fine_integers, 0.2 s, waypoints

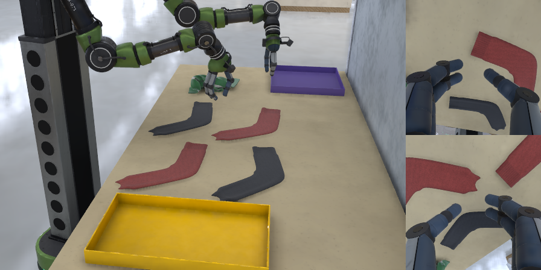R 538 71 977, 0 0 -100, -51 -86 0, 35, tips 0 -27 146, 12 26 146, -12 26 146. L 637 414 979, 0 0 -100, 44 -90 0, 32, tips 0 25 145, 12 -24 147, -12 -24 147. Base. Camera 1097 -1425 1571, -35 83 -43, 92 38 0
53830,7108,97750,30267,-8309,-13,3547,0,-2696,14554,1151,2561,14639,-1152,2560,14639,63731,41388,97852,-30603,-7092,7,3150,0,2482,14549,1152,-2379,14657,-1152,-2378,14657,0,0,0

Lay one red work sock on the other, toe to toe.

53790,7152,95225,30259,-8305,-43,3571,0,-2724,14559,1152,2597,14647,-1152,2596,14647,63772,41410,95320,-30605,-7093,-1,3156,0,2486,14596,1151,-2385,14664,-1152,-2384,14664,-1,11,2
